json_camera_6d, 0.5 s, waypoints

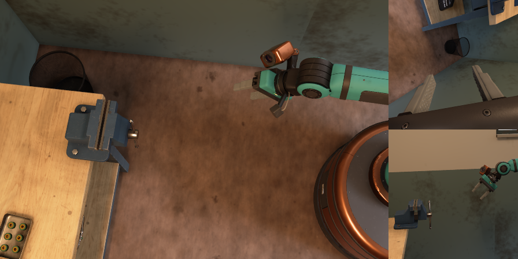R 147 -107 1276, -67 8 74, -73 -28 -63, 62. Camera 2220, -3 -27 -96
{"arm": {"position": [0.147, -0.107, 1.276], "rotation": [-0.157, 0.955, -0.251, -0.726, -0.284, -0.626], "gripper": 0.062}}

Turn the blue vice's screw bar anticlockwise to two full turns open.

{"arm": {"position": [-0.005, -0.025, 1.309], "rotation": [-0.426, 0.550, -0.718, -0.378, -0.830, -0.411], "gripper": 0.049}}
